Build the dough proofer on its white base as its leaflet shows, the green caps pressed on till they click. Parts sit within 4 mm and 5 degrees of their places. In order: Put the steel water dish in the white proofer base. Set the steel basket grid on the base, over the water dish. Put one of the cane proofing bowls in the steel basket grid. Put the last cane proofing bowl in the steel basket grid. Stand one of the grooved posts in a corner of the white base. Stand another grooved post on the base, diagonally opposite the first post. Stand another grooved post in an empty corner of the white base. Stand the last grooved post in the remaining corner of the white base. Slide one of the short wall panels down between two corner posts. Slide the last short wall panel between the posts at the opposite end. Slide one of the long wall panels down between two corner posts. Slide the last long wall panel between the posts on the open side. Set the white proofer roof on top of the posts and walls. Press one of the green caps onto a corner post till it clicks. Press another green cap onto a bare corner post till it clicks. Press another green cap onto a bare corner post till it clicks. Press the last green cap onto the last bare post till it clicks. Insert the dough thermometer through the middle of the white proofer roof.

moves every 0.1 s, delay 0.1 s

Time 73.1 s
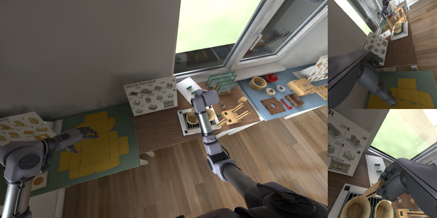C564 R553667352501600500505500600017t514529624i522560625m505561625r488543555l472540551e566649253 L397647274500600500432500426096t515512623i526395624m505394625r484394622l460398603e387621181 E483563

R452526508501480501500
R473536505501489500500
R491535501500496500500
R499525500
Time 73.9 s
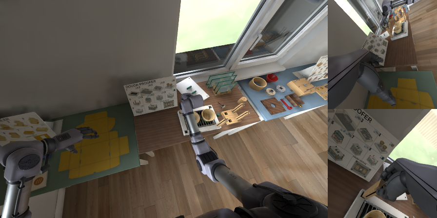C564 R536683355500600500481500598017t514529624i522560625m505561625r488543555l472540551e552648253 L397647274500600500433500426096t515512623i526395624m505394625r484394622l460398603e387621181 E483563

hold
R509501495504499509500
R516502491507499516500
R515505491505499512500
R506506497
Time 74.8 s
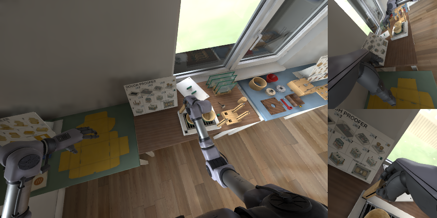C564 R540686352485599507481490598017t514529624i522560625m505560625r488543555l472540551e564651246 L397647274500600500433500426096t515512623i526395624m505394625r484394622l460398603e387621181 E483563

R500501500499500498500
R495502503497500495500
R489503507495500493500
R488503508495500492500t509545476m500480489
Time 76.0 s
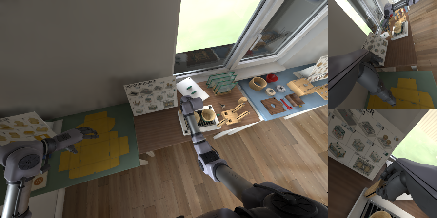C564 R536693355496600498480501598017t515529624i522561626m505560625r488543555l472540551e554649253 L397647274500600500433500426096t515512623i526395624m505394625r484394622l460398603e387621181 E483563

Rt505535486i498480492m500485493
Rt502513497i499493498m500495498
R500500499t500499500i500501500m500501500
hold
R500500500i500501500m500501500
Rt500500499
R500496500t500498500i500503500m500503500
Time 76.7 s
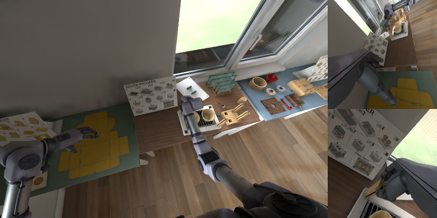C564 R536692355496600498480501598022t515526624i522563626m505563625r488543555l472540551e554649253 L397647274500600500433500426096t515512623i526395624m505394625r484394622l460398603e387621181 E483563

R500483500t500495500i501507500m500507500r500499503l500499502
R503470500500501499500t501493500i501510499m500510500r500499505l500499504
R521468498500507499500t500494500i501509499m500510500r500499506l500499504
R542474495500515499500m500506500r500499506l500499505
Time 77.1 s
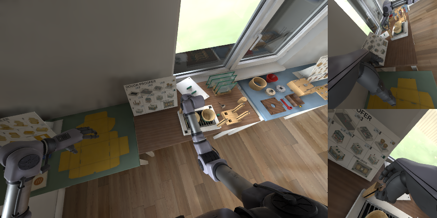C563 R537684355497600499481501598036t515520624i523571625m505571625r488542559l473539554e554648253 L397647274500600500433500426096t515512623i526395624m505394625r484394622l460398603e387621181 E483563

R559487493499520500500t500499500r500499505l500499504
R565495493500523500500r500499504l500499503
R568499492500524499500r500499502
R568500491500524499500l500500501
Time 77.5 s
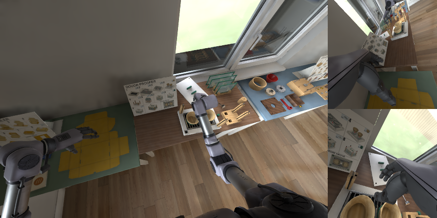C563 R561679352497600499511501599042t515518624i523575625m505575625r489541565l473538559e569649250 L397647274500600500433500426096t515512623i526395624m505394625r484394622l460398603e387621181 E483563

R568500492500523499500
R568500493500523499500
R568500492499524499500
R569500492499524499500
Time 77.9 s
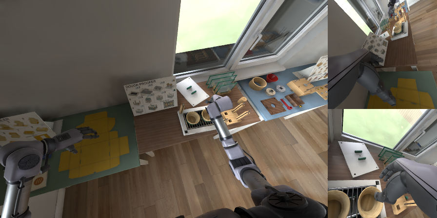C564 R589679349497600500543501590042t515518624i523575625m505575625r489540566l473538559e590645247 L397647274500600500433500426096t515512623i526395624m505394625r484394622l460398603e387621181 E483563

R568500492500524499500
R568500492500524499500
R567500492500524499500
R568500492500524499500
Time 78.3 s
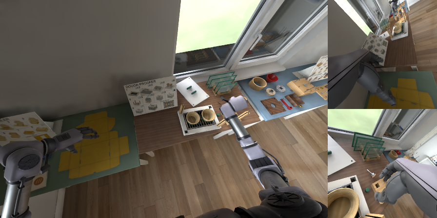C564 R618679346498600500571501570042t515518624i523575625m505575625r489540566l473538559e608636246 L397647274500600500433500426096t515512623i526395624m505394625r484394622l460398603e387621181 E483563

R568500492499524499500
R568500492499523499500
R565500493500523499500
R560504493500521498500
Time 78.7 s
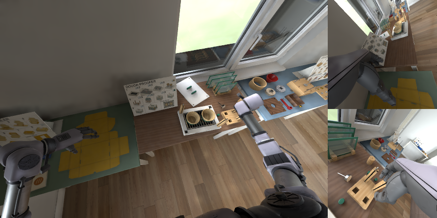C563 R646679343499600500591501542042t515518624i523575625m505575625r489540566l473538559e619626249 L397647274500600500433500426096t515512623i526395624m505394625r484394622l460398603e387621181 E483563

R541514495500515499500
R518523498500507499500
R503519499
R499509500
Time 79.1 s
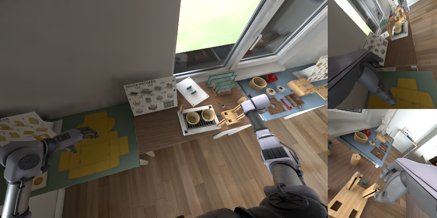C564 R661685341499600500597501525042t515518624i523575625m505575625r489540566l473538559e617625255 L397647274500600500433500426096t515512623i526395624m505394625r484394622l460398603e387621181 E483563

hold
hold
hold
hold
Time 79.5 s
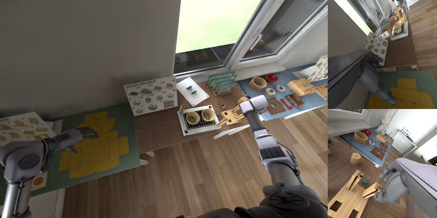C564 R661686341500600500597500525042t515518624i523575625m505575625r489540566l473538559e616626255 L397647274500600500433500426096t515512623i526395624m505394625r484394622l460398603e387621181 E483563

R500507501t500503500i500498500m500497500
R500515501500501500500t500505500i500496500m500495500
R500518500
R500515500t500504500i500496500m500495500
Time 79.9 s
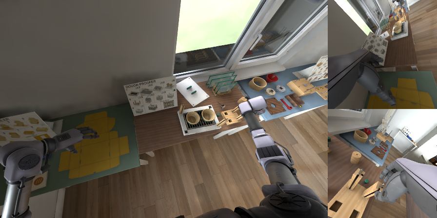C564 R661690341500600500597500524035t515522624i523572625m505571625r489540566l473538559e613627256 L397647274500600500433500426096t515512623i526395624m505394625r484394622l460398603e387621181 E483563

R500511500t500503500i500497500m500495500
R499507500t500503500i500497500m500495500
R500504500t500503500i500497500m500495500
Rt500504500i500497500m500495500
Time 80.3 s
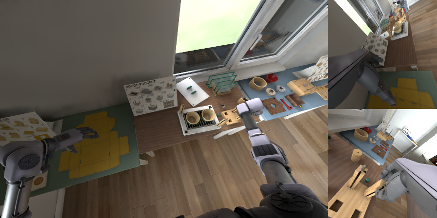C564 R661694341500600500597500524027t515525624i522568625m505566625r489540566l473538559e610629258 L397647274500600500433500426096t515512623i526395624m505394625r484394622l460398603e387621181 E483563

Rt500504500i500497500m500495500
Rt500499500i500497500m500501500
Ri500497501m500501500
Ri500497501
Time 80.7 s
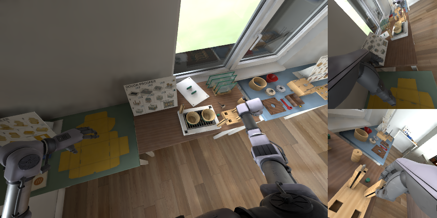C564 R661694341500600500597500524023t515526624i522565625m505564626r489540566l473538559e610629258 L397647274500600500433500426096t515512623i526395624m505394625r484394622l460398603e387621181 E483563

R500498500i500496500
R500486500i499493500
R499473500t501509498i500495498m500495498
R496460500500497500500t502527491i499488495m500487494r500500498l500500498
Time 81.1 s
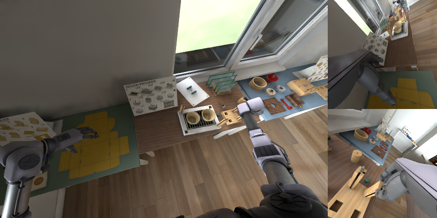C564 R661691341500600500597500524023t515525624i522561626m505564626r489540566l473538559e611628257 L397647274500600500433500426096t515512623i526395624m505394625r484394622l460398603e387621181 E483563

R487455501499493500500t505542481i498481491m500481490r500500497
R467461501499483500500t505536480i498481491m500482490r500500497l500500497
R447472501499473501500t499485506i501506503m500508505r500500502l500500502
R434482498499465501500t499486507i500502502m500507506
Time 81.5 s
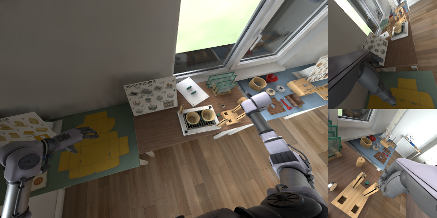C563 R652674342501600500592499540000t516548617i521554623m505549619r489540563l473538557e622622250 L397647274500600500433500426096t515512623i526395624m505394625r484394622l460398603e387621181 E483563

R433487498500463501500t499490507i500500502m500504506
R434490497500463502500t499500502i500497501
R436491497499463502500t500505500i500495500m500496500
R437491496499462501500t500507500i500495500m500495500
